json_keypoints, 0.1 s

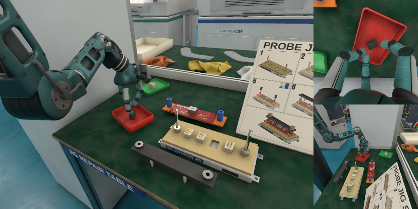R 465 70 56, 1 0 -100, -82 57 -1, 29, tips 0 -9 153, 44 25 153, -8 5 153. Base. Camera 9 -303 408, 73 42 -53, 46 -89 -8
{"arm": {"points": [464.1, 69.9, 176.4, 484.8, 55.6, 56.6, 444.8, 83.7, 56.3], "thumb": [0.0, -8.5, 152.7], "index": [43.5, 25.1, 152.6], "middle": [-8.1, 4.7, 152.6]}, "base": [0.0, 0.0, 0.000]}

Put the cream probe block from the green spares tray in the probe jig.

{"arm": {"points": [481.3, 73.0, 220.4, 501.8, 60.3, 100.3, 460.9, 86.8, 100.4], "thumb": [0.0, -8.8, 152.7], "index": [43.7, 25.0, 152.4], "middle": [-7.7, 4.4, 152.3]}, "base": [-0.1, 0.0, -0.001]}
